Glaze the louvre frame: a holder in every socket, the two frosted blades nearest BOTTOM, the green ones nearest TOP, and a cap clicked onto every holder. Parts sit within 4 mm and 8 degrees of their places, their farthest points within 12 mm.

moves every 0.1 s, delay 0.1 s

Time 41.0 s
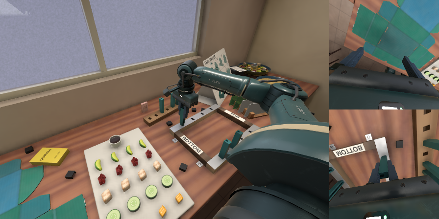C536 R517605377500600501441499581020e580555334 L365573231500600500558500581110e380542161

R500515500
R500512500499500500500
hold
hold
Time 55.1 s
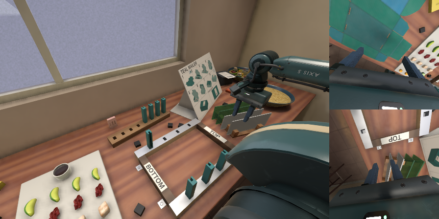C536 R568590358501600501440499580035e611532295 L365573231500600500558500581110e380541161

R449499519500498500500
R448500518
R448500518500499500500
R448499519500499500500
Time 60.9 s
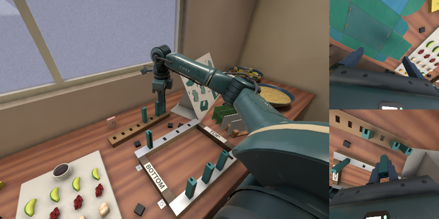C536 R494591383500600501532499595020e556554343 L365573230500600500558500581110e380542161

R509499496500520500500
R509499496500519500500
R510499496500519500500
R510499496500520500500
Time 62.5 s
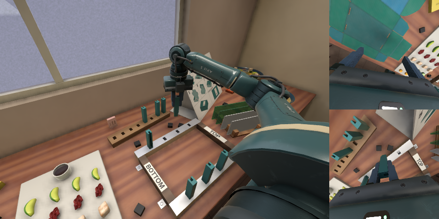C536 R510589377500600501599500512020e571554338 L365573231500600500558500581110e380541161

R510499497500520500500
R510499497500520500500
R510498497500519500500
R510498497500519500500
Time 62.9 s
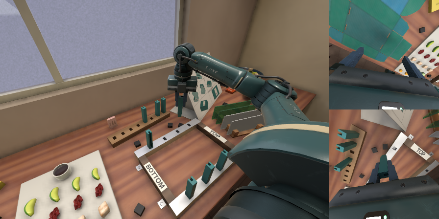C536 R514588376500600501598500483020e575554337 L365573231500600500558500581110e380541161

R510499497500519500500
R510499498500520500500
R510499499500520500500
R510498499500519500500
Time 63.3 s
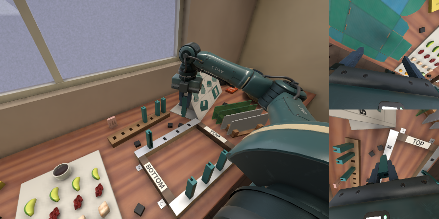C536 R519588375500600501588500452020e579553334 L365573231500600500558500581110e380541161

R511498500500519500500
R511499502500519500500
R511501503500520500500
R511502503500519500500
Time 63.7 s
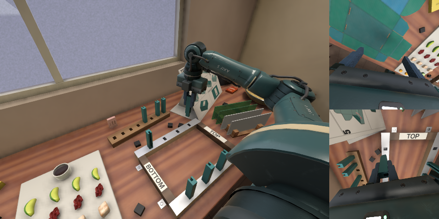C536 R523587375500600501573501432020e582552333 L365573231500600500558500581110e380541161

R509506502500514500500
R506509501500508500500
R502509501500504500500
R500505500
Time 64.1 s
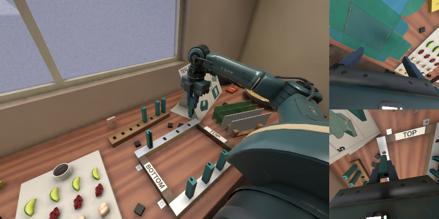C536 R526590376500600501559501420020e584552331 L365573231500600500558500581110e380541161

R500502500
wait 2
R500500500
R500502500
R499509500
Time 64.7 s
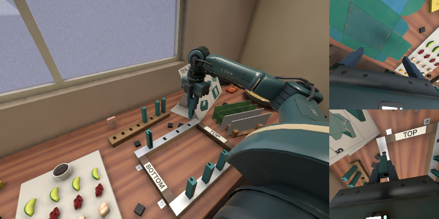C536 R526591376500600501559501419020e585552331 L365573231500600500558500581110e380541161

R499518499
R499524499
R500525500
R500522500
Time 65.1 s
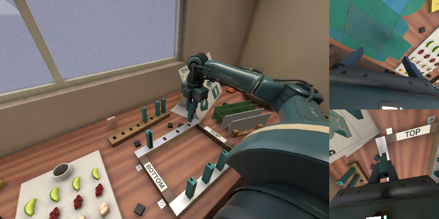C536 R526598376500600501559501419020e585553330 L365573231500600500558500581110e380541161

R500519500
R501516500
R500517501
R500516501
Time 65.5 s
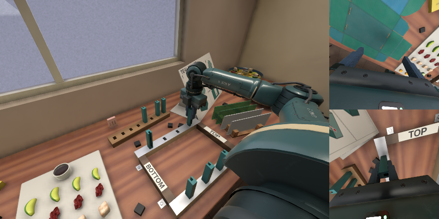C536 R526605376499600501559501419020e586555330 L365573231500600500558500581110e380542161

R500512501
hold
hold
R500506501500500500515
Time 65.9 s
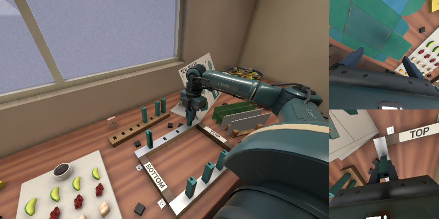C536 R526607376500600501559501419020e586555330 L365573231500600500558500581110e380542162

R500503500
R500501500
hold
R500496500
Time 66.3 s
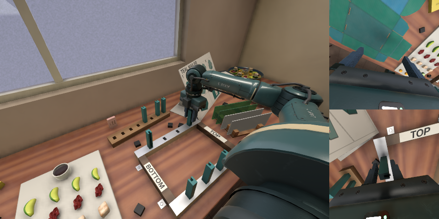C536 R526607376500600501559501419035e586555329 L365573230500600500558500581110e380541161

R500496501
R500490501
R500482500
R500473499
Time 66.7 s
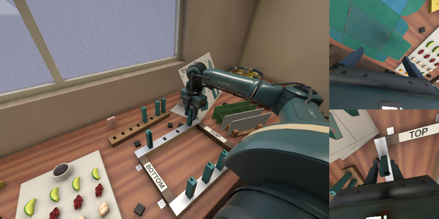C536 R526603376500600501559501419035e586554330 L365573231500600500558500581110e380541161

R498468500
R489473502500499500500
R478483505
R465491509500498499500
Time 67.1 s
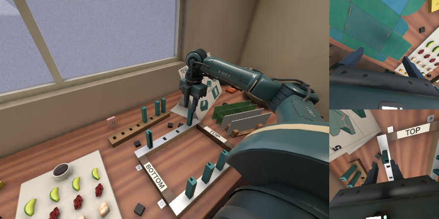C536 R523592377499600501560501420035e583553331 L365573231500600500558500581110e380541161

R455495513
R451497517500498500500e451502522
R454497522500498500500e454491518
R464496532500498500500
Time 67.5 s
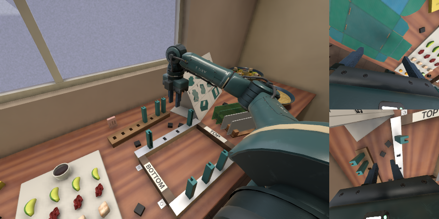C536 R504590383500600500562500421035e567556340 L365573230500600500558500581110e380541161

R475497540501498500500
R486500541
R494503538501499501500
R499507525
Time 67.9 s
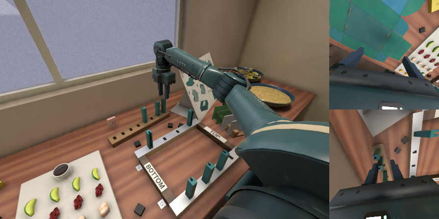C536 R494590400500600500564500423035e544550345 L365573231500600500558500581110e380541161

R501510512
R501509504
R500506501
hold
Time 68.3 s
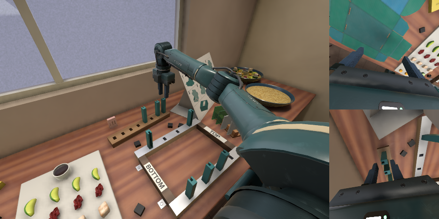C536 R494592403500600501564500423035e542551346 L365573231500600500558500581110e380542161

R500503500500500500500
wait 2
R499510499
R498519498500501501500
R498531498
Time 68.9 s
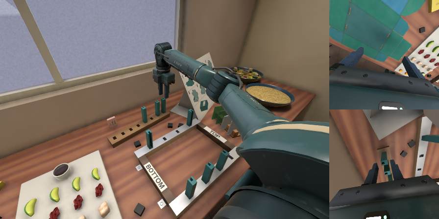C536 R495593403501600501564501423035e542551346 L365573231500600500558500581110e380542161

R499541500
R499546500
R498547499495500505465
R500503505499500500500
